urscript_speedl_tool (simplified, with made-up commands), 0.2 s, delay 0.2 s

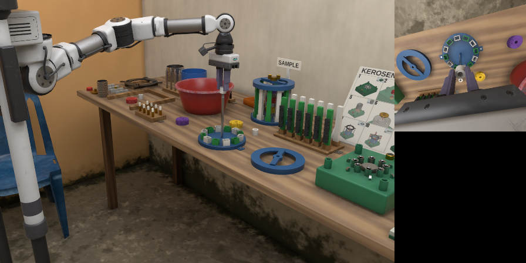R 93 345 1368, -1 100 -2, -64 1 77, 23. Base. Camera 558, 0 35 93, 100 0 0

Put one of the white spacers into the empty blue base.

speedl(in_tool([0.000, 0.000, 0.000, 0.00, 0.00, 0.00]), a=5)
rq_move(255)
set_base([0.000, 0.000, 0.00])
